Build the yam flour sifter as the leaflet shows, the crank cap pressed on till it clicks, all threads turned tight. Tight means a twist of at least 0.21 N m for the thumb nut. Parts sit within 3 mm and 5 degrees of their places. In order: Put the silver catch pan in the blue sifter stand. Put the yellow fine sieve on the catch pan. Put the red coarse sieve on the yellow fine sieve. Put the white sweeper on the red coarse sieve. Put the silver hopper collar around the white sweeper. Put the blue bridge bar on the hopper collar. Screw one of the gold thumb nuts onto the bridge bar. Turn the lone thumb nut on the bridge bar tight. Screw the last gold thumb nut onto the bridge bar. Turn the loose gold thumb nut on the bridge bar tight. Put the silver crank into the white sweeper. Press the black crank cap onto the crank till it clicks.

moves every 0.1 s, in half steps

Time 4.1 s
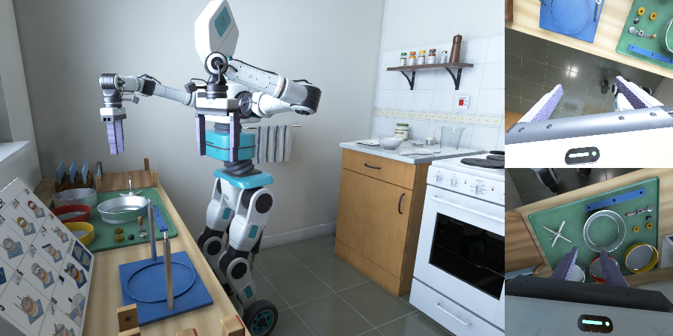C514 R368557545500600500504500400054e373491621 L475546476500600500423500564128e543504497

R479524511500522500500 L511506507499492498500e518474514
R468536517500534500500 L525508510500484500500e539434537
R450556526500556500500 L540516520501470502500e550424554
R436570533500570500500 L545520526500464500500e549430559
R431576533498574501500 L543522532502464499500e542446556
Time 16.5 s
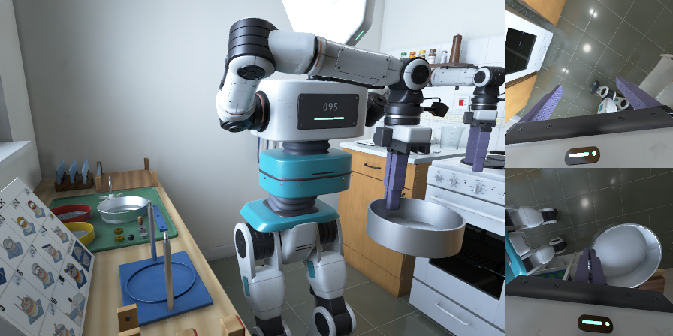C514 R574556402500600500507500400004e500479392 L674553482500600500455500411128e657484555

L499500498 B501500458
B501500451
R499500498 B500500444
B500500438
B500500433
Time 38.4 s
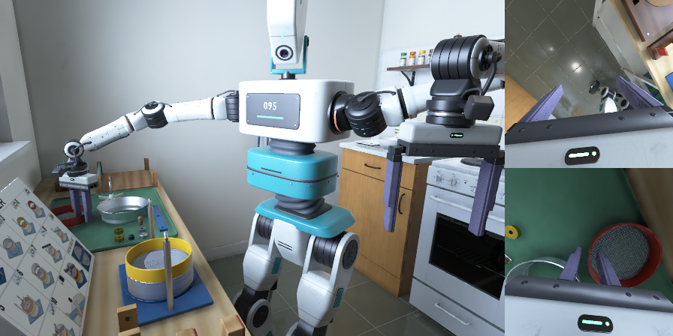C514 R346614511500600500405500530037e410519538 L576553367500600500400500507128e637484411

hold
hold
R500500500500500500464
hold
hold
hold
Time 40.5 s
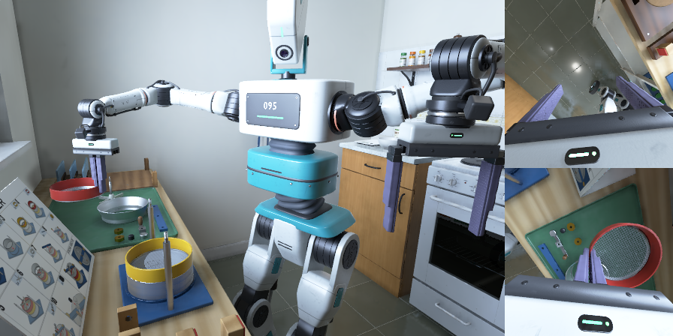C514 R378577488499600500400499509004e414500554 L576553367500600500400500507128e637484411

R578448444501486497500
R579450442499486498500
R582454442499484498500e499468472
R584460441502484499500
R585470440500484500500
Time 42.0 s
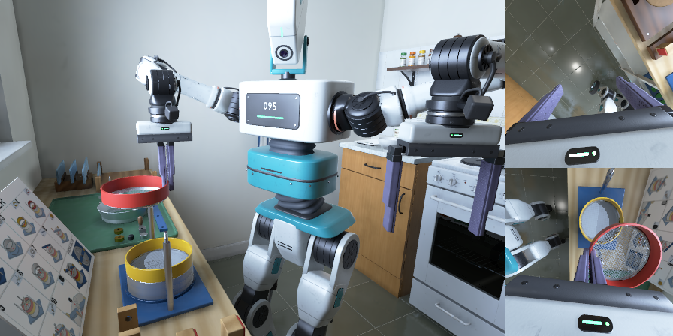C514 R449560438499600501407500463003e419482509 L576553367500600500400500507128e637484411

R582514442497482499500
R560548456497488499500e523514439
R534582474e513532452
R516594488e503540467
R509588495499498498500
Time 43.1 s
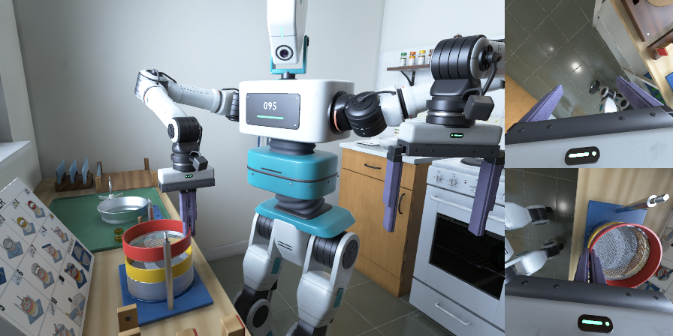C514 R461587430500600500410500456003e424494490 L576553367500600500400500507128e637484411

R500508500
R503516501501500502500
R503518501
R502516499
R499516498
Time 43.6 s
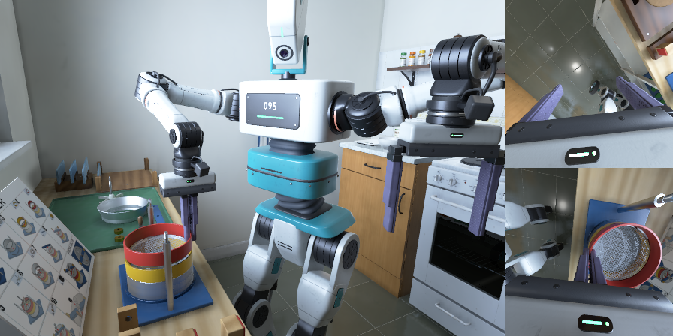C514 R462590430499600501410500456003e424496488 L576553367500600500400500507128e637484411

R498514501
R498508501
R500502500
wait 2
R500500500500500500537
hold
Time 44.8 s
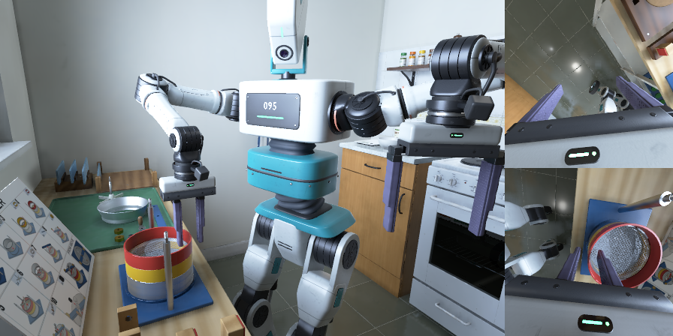C514 R462592430500600500410500456040e424497488 L576553367500600500400500507128e637484411

R500468500
R496452505
R491450515
R479462534500504500500
R465484557500510500500e472480562
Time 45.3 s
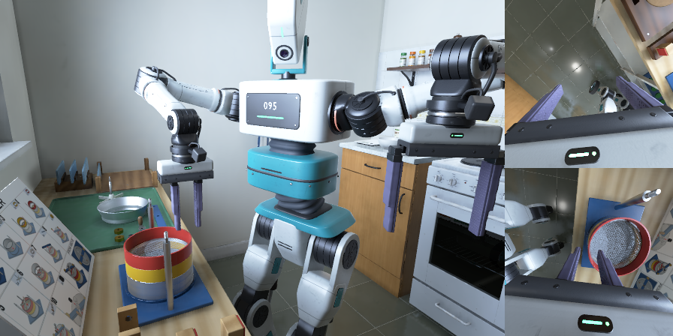C514 R460582432499600500410500456040e422491494 L576553367500600500400500507128e637484411

R452498574500514500500e469486576
R445502586502514499500
R442502592502514499500
R440502593501514502500
R442502592503514501500
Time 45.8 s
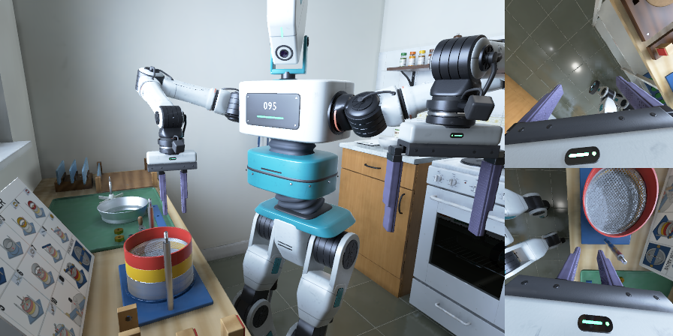C514 R446582454500600500405500468040e413490521 L576553367500600500400500507128e637484411

R442502592502514499500e492510613
R442502592502514499500e502514617
R442502592501514502500e511522616
R442502592501514502500e519538618
R442502592503514501500e527550615
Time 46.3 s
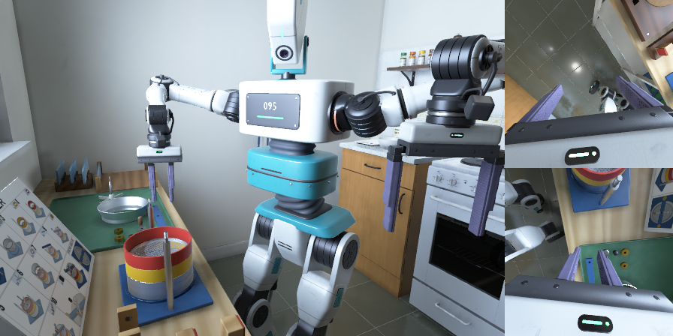C514 R429582482500600499402500482040e415496554 L576553367500600500400500507128e637484411

R439502592503514501500
R439502592503514501500
R440502593503514501500
R439502594503514501500
R437502593501514502500
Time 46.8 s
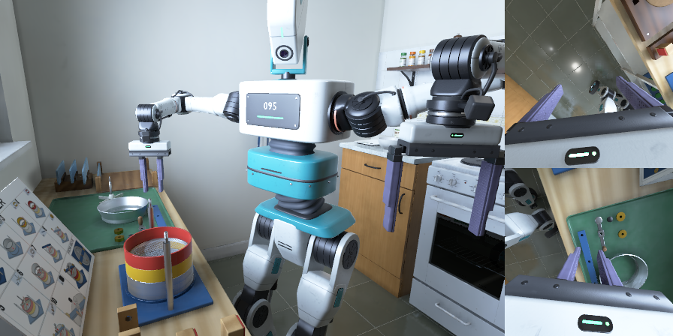C514 R413583507500600499400500495040e428510581 L576553367500600500400500507128e637484411

R439500592501514502500
R439502594503514501500
R439502594503514501500e543534532
R439502592503514501500e537530526
R439502592503514501500e528520518
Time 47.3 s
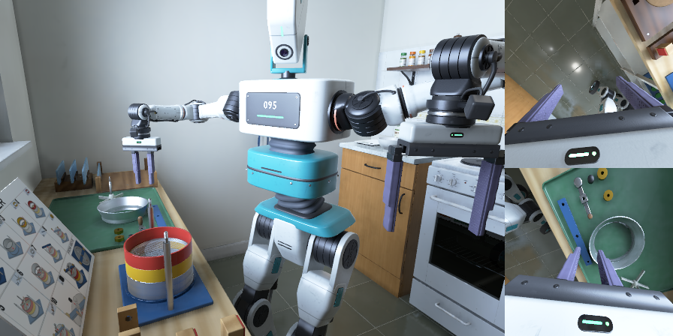C514 R399583529500600499400500507040e441520593 L576553367500600500400500507128e637483411

R439500594503514501500e523516514
R439500594501514502500
R440500593501514502500
R439500592503514501500
R439500592503514501500e492498495
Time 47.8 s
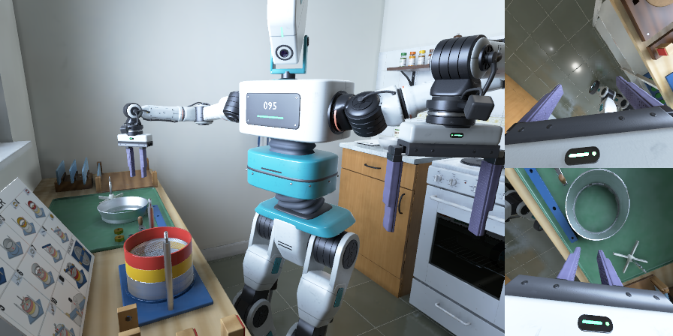C514 R383584555501600499402501520040e445522595 L576553367500600500400500507128e637484411

R439500592501514502500e489498493
R442500588502514503500e482492490
R446502580504516502500e477488486
R456506565503512501500
R465510545501506502500
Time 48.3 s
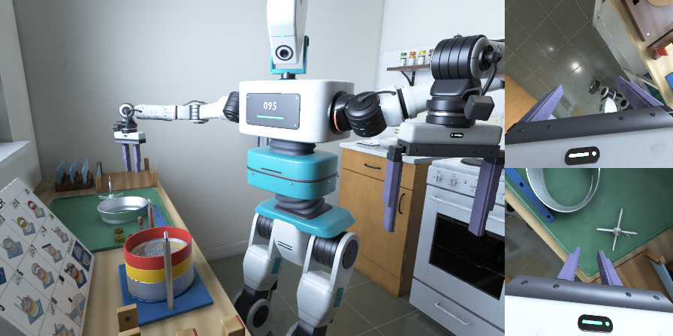C514 R367585580501600499406501534040e440520592 L576553367500600500400500507128e637484411

R477508528
R489504512
hold
hold
hold
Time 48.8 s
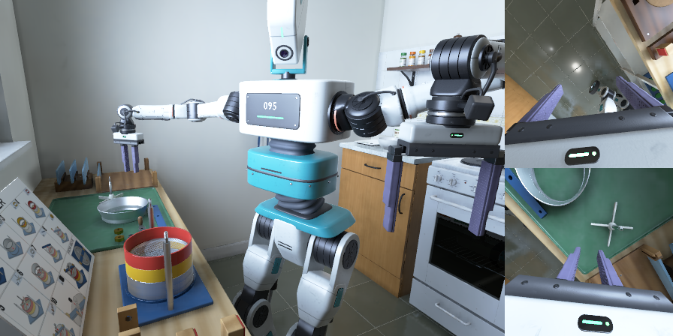C514 R364586583501600500406501535040e439519591 L576553367500600500400500507128e637484411

R500488500
R500478500
R500474500
R500476500
R500486500
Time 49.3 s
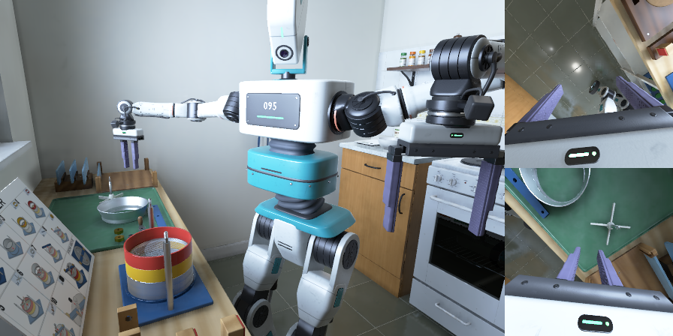C514 R364581583500600500406500535040e439518591 L576553367500600500400500507128e637484411

hold
hold
B500500499
B500500491
B500500476
R501500502 B500500458
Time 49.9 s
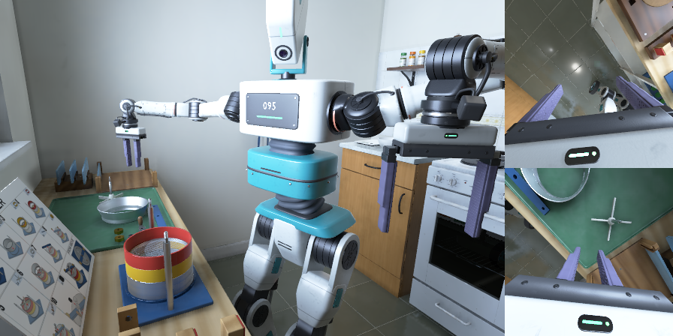C514 R367580589500600500407500538040e442518594 L572553366500600500401500511128e635484408

R502502503 L497500499 B500500445
R502502503 B500500437
R501500502 L498500501 B500500434
B500500436
B500500443
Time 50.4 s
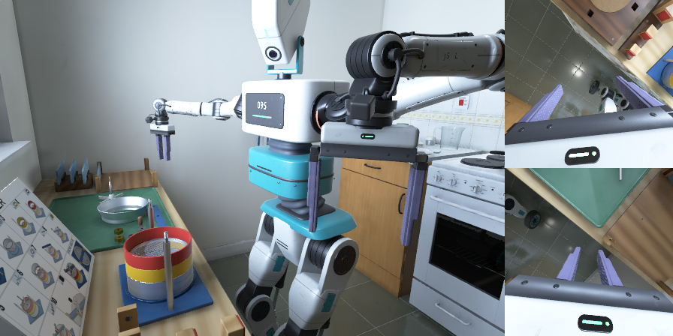C514 R390580623500600500417500556040e467518614 L544553362500600500405500531128e611484388

B500500455
R499500498 L502500499 B500500471
R498500497 B501500488
R495500496 L503500498 B510500499
R496498498 B524500502
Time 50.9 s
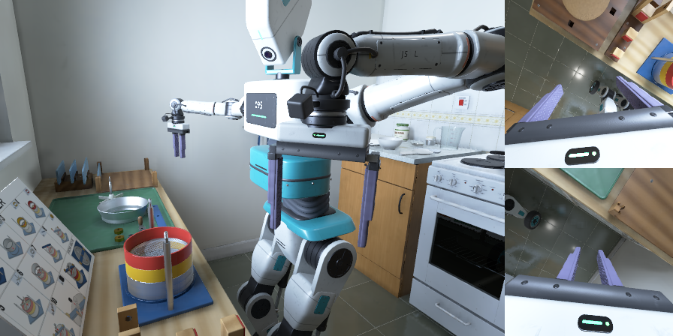C514 R405580639500600499425500566040e477518620 L527553362500600500409500542128e599484382

B535500501
B537500500
B528500500
B512500501
B501500510
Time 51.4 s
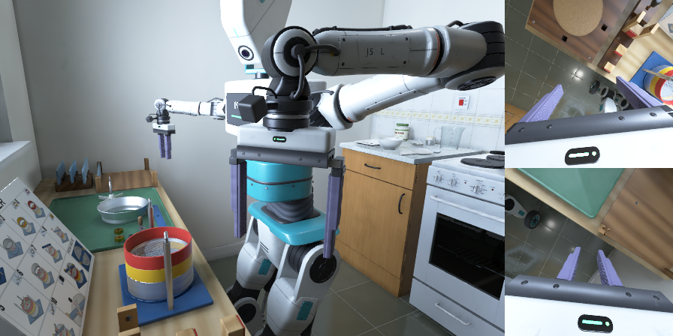C514 R389581632501600500424500565040e462518613 L513553355500600500409500542128e586484375

B498500526
R499500498 B499500544
R494500494 L499502498 B499500556
B500500564
L504500502 B500500566
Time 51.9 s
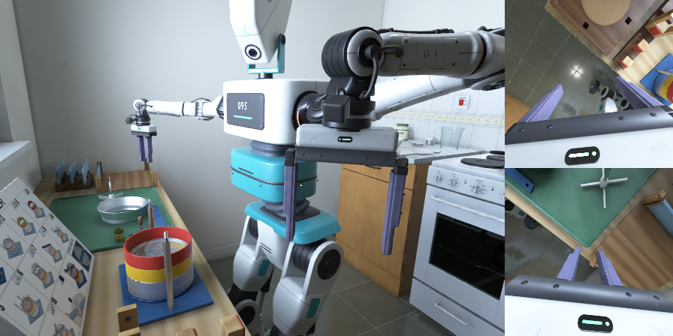C514 R368580607500600500414500552040e443518601 L537553356500600500403500526128e605484388

R500500500 B500500563
B500500554
B501500542
R501500502 L499498498 B501500526
hold
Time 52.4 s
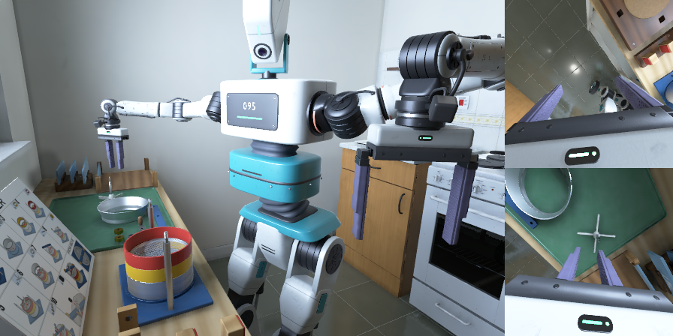C514 R350580576500600500406500535040e424518584 L562553360499600500400499508128e623483405

R500502504 L497500499
hold
R501500502
hold
hold
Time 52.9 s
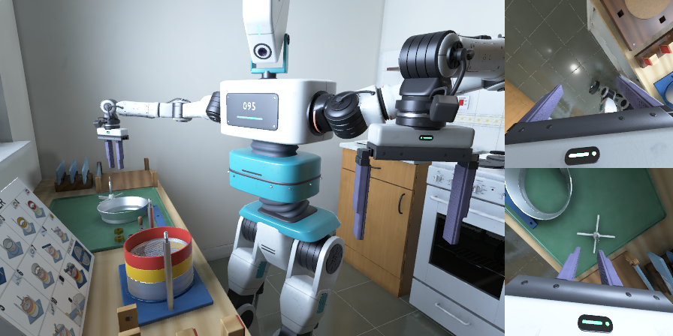C514 R350580577500600500406500535040e425518585 L561553360500600500400500508128e622484404

R480510494500496500500
R460518489500492500500
R457524487500492500500
R466526491500494500500
R479516497
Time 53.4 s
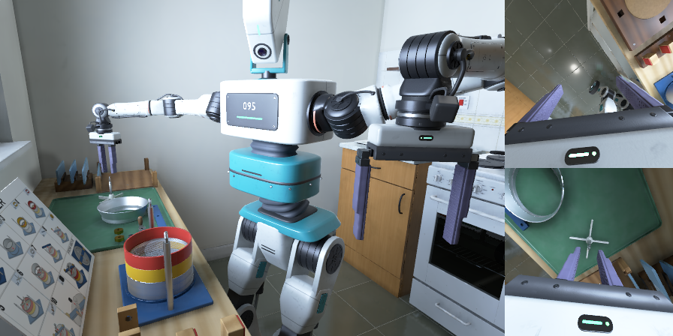C514 R342585575501600500405501531040e416513577 L561553360500600500400500508128e623484404

hold
hold
hold
R505520497
R510542496501500502500
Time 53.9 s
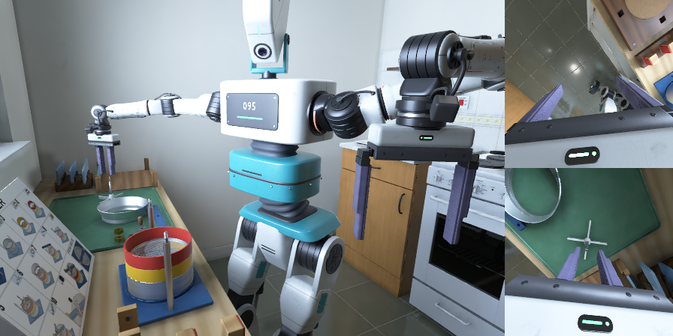C514 R341588574500600500405500530040e416512577 L561553360500600500400500508128e623484404

R509558499
R503562501
R500556500
R500544500
R500524500
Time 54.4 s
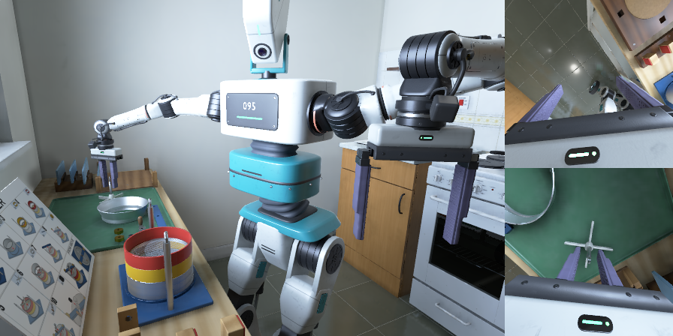C514 R343603574500600500405500530040e414512575 L561553360500600500400500508128e623484404

R500508500
hold
hold
R500500500500500500460
hold
hold
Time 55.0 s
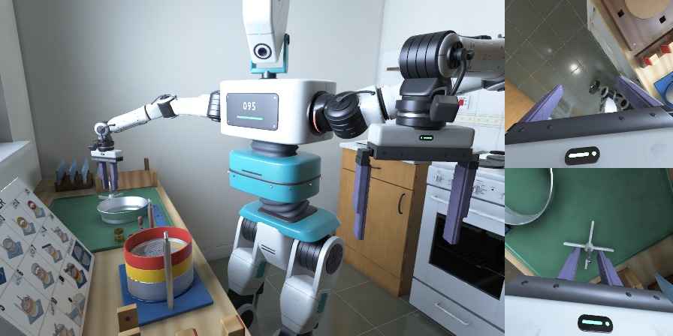C514 R343604574500600500405500530035e414512575 L561553360500600500400500508128e623484404

hold
hold
hold
R501488497
R504470491
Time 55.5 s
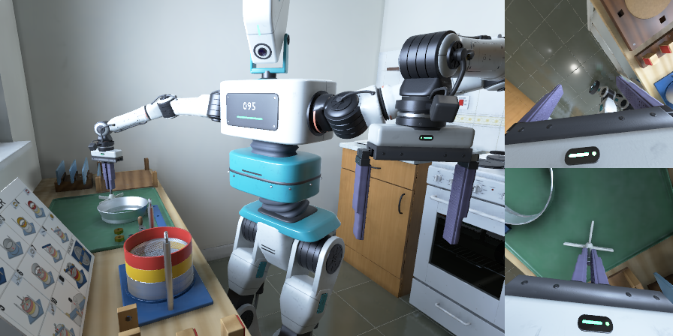C514 R343603574500600500405500530009e414513575 L561553360500600500400500508128e623484404

R510454475500502500500
R520442457500506500500
R528438438500510500500
R535442424499512498500
R541450414499512498500
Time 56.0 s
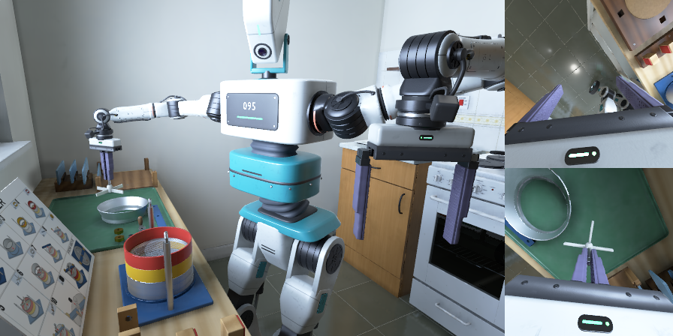C514 R348588561499600501407499536009e421515582 L561553360500600500400500508128e623484404

R544462407499512498500
R548470407499514498500
R550472406499514498500
R550472406499514498500
R549474404498514497500
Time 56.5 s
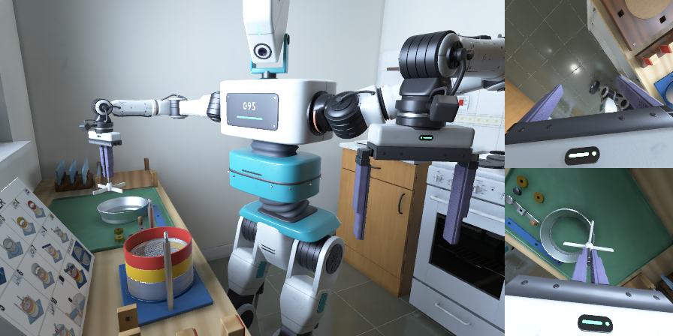C514 R361578536499600501412498548009e421514582 L561553360500600500400500508128e622484404

R550474403498514497500
R553472406499512498500
R554472408499512498500
R552472409497514499500
R554472408497514499500
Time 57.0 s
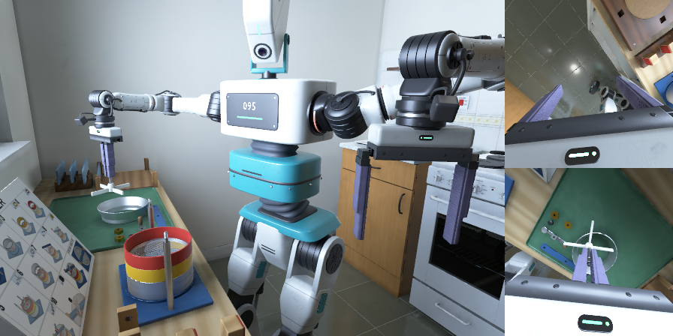C514 R375571510499600500419499559009e414510574 L561553360500600500400500508128e623484404

R555472410499514498500
R555472410499514498500e466466446
R556472411500514500500e465464439
R557470413500514500500e467466436
R560474414499512498500e471468434
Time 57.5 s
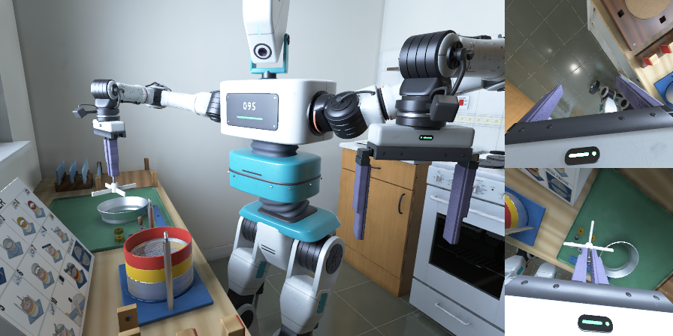C514 R390563486499600501427499569009e404502559 L561553360500600500400500508128e623484404

R558472412497514499500e474464424
R560472411497514499500e478464419
R561470413499514498500e483464419
R561470415499514498500e489464413
R562472414500512500500e495464412
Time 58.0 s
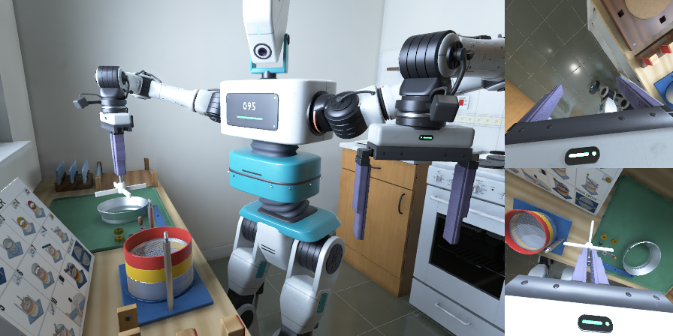C514 R407555462500600501437500578009e399491537 L561553360500600500400500508128e623484404

R563474416498512501500e503466409
R565478415498514501500e509468408
R566484417499514498500e513474407
R568490416499514498500e519478406
R568496416497514499500e526482406
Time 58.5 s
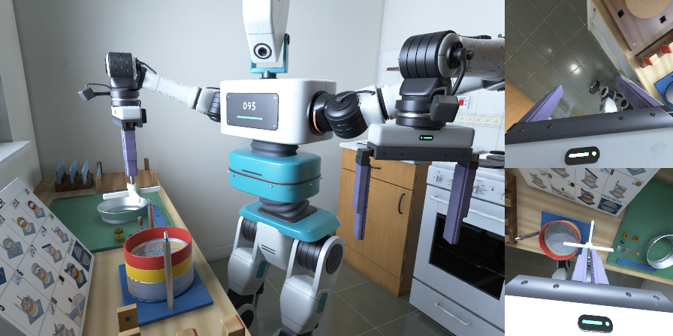C514 R423550441500600501446499584009e402483510 L561553360500600500400500508128e623483404

R565512420498512501500e530490411
R562534426497512499500
R549558442499510498500
R532576461500506500500
R518576480498504501500
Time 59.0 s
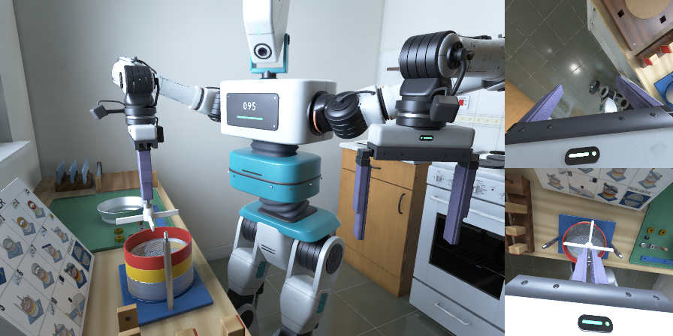C514 R439559422500600501456499590009e408486489 L561553360500600500400500508128e623484404

R508560490
R502538496
hold
R500504500
hold
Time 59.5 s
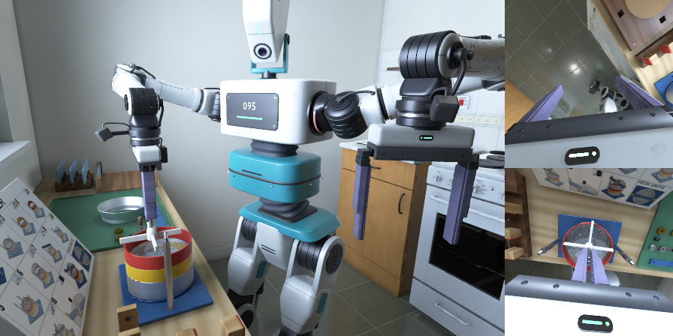C514 R441571420500600500457500590009e408490487 L561553360500600500400500508128e623484404

hold
R507506503500498500500
R515512505
R518518506500498500500
R515520505
R508526502499498498500
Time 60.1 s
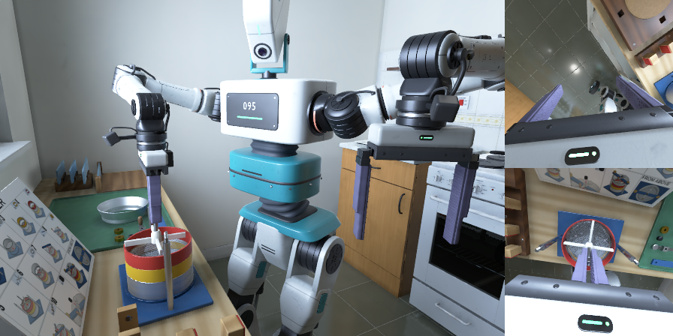C514 R444574421498600499456500590009e409491486 L561553360500600500400500508128e623484404

R504532502502498496500
R499534503
R498532501
R494528501
hold
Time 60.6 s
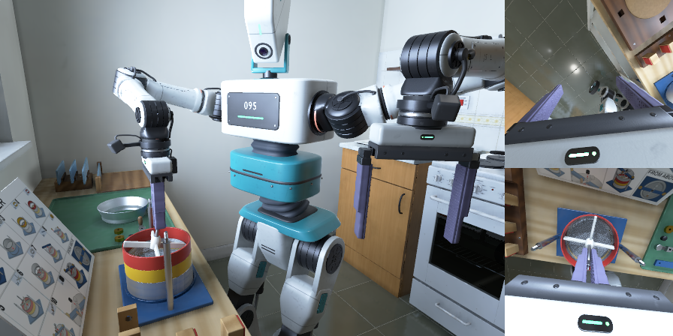C514 R445577421499600500455500589009e409493484 L562553361499600500400500508128e623483404

hold
hold
R491510501
R490494499
R493476500
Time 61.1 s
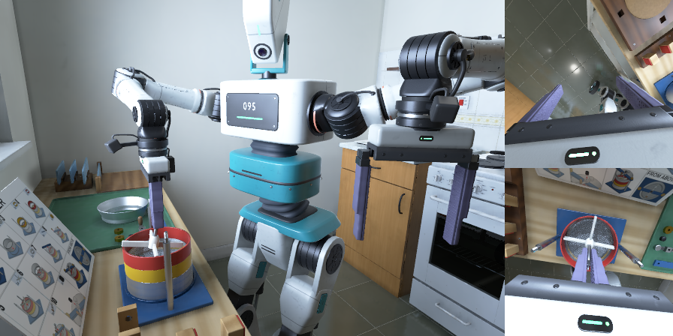C514 R444577421499600500455500589009e408493485 L561553360500600500400500508128e623484404

R500460500
R500454500
R499462498500502500500
R499490498500504500500
R499512498
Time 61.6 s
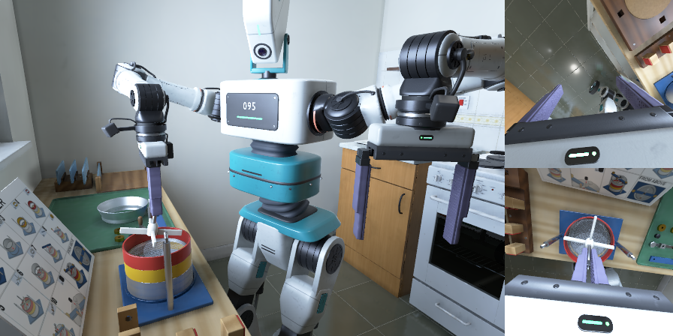C514 R444568421500600500456500590009e409489486 L561553360500600500400500508128e623484404

R500514500
hold
hold
R501506502500496500500
R501514502500492500500
R502518503500490500500
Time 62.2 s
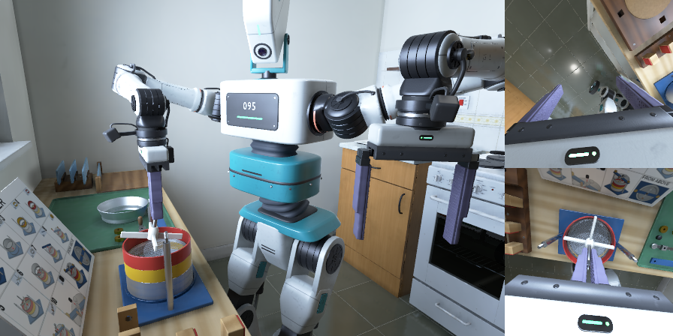C514 R444572421500600500454500589009e408491486 L561553360500600500400500508128e623484404

R502520503500492500500
R501526502500496500500e501504497
R500530500
R502528499
R500526500
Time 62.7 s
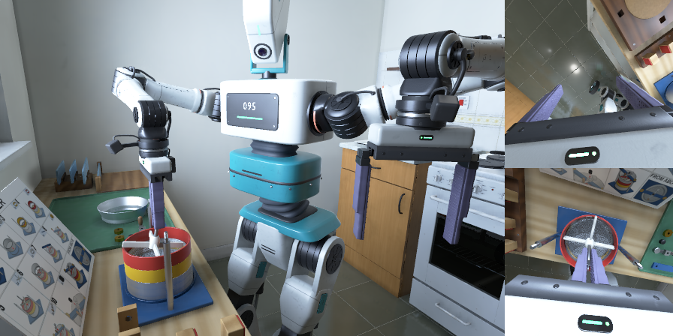C514 R445577422499600500451500587009e409492485 L561553360500600500400500508128e623484404

R498526501
hold
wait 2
R498510501
R498494501
R500476500
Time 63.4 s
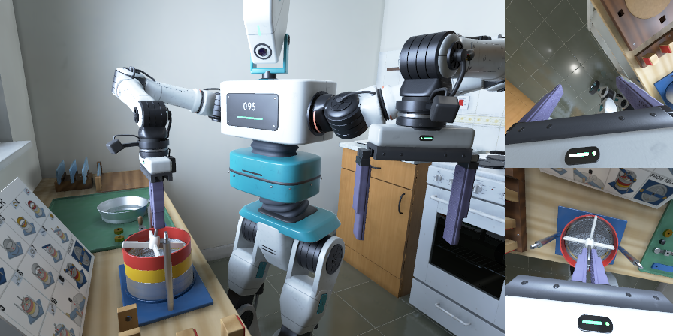C514 R445577422500600500451500587009e408492485 L561553360500600500400500508128e623484404

R500458500
R500454500
R499462498500502500500
R496480498500508500500
R496496498500512500500
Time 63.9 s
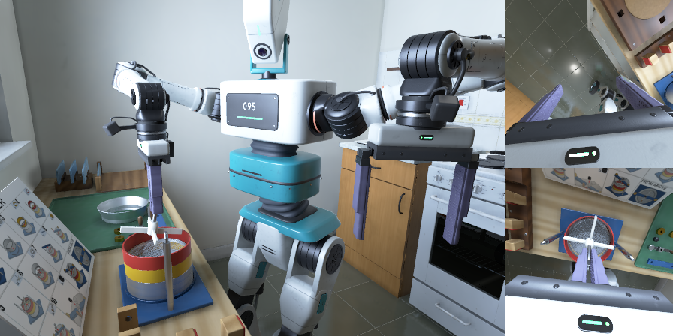C514 R444568421500600500453500588009e409488487 L561553360500600500400500508128e623484404

R499510498500508500500
R500518500500504500500
R500514500
hold
hold
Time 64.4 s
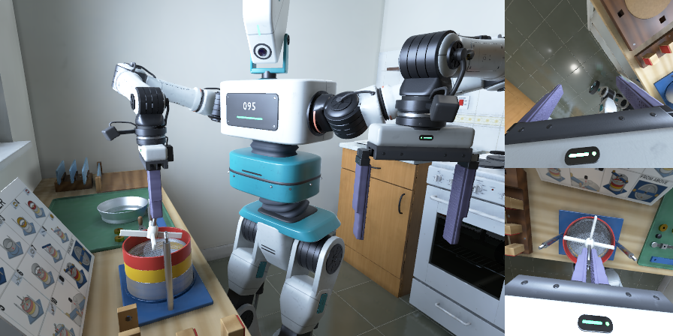C514 R444570421500600500457500590009e409489486 L561553360500600500400500508128e623484404

R501506502500496500500
R501512502500492500500
R503516501500490500500
R503518501500490500500
R503526501
